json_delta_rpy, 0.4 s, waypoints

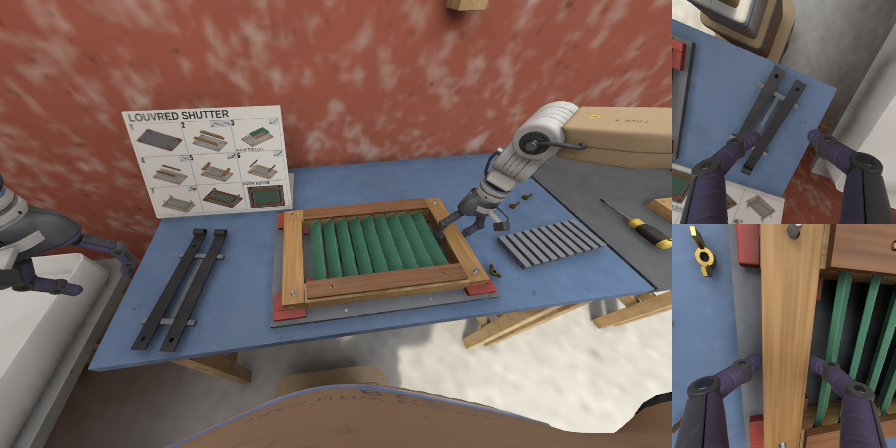R 438 -362 40, -1 18 -98, -2 98 18, 50, tips 0 -34 146, 0 33 146. L 309 365 186, 0 0 -100, -43 90 0, 54, tips 0 36 146, 0 -35 146. Base. Camera 98 -8 527, 64 -7 -76, -10 -99 0

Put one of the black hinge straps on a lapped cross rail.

{"right": {"position": {"x": -0.1, "y": 0.1, "z": 10.7}, "rotation": {"roll": 0.0, "pitch": 1.0, "yaw": 0.0}, "grip": 0.43, "thumb": {"thumb_x": 0.0, "thumb_y": -2.4, "thumb_z": 0.1}, "index": {"index_x": 0.0, "index_y": 2.0, "index_z": 0.0}}, "left": {"position": {"x": 8.0, "y": -8.6, "z": -13.1}, "rotation": {"roll": 0.0, "pitch": 0.0, "yaw": -4.5}, "grip": 0.39, "thumb": {"thumb_x": 0.0, "thumb_y": -5.0, "thumb_z": 0.0}, "index": {"index_x": 0.0, "index_y": 4.0, "index_z": 0.0}}, "base": {"forward": 0.0, "left": 0.5, "turn_left": 0.0}}
